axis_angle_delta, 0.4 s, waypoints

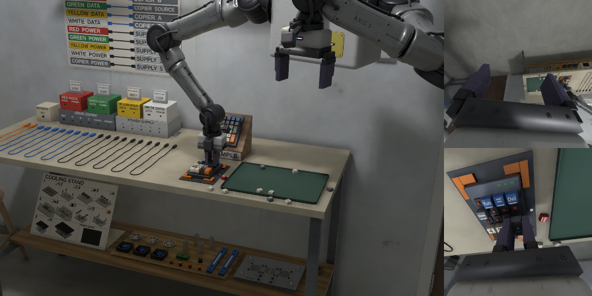R 83 -380 56, 0 0 -100, -30 95 0, 17. L 523 225 538, 0 0 -100, 0 -100 0, 94. Base. Camera 1516 783 800, -74 -58 -35, -62 79 1

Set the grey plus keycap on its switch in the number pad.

right position: 0.1 0.0 -0.3; rotation: -0.16 -0.54 -0.82 0.1; gripper: 1.4
left position: 0.0 0.0 0.0
base: 0.0 0.0 0.0
